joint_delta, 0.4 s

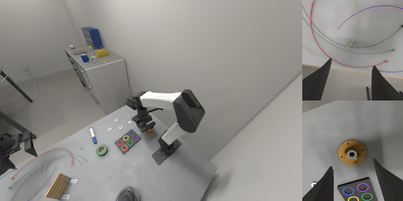R joints 13 -18 131 66 90 -75, 244 -301 69, 1 0 -100, -100 3 -1, 75. L joints 0 20 78 77 88 1, 398 297 129, 8 -3 -100, -2 100 -3, 75. Camera -94 -52 652, 58 -46 -67, -62 -79 0

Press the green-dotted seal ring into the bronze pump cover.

R492493440573500492501
